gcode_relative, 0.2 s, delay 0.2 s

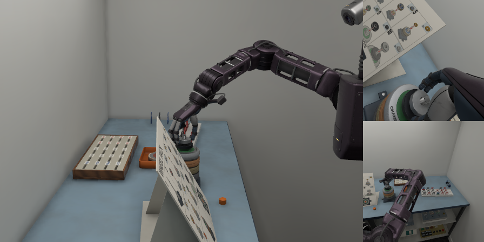R 574 -26 1064, 0 0 -100, 80 60 0, 47, tips 8 9 104, 22 68 105, 8 71 106, -8 35 48, -18 34 43. Base. Camera 385 1323 1492, 14 -95 -26, -99 -15 2

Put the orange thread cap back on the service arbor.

G91 G1 X0.0 Y0.0 Z0.0 A0.0 B0.0 C0.0 S48.7
M100 (index) 0.4 -1.2 -0.1
M100 (ring) 0.0 0.7 1.2
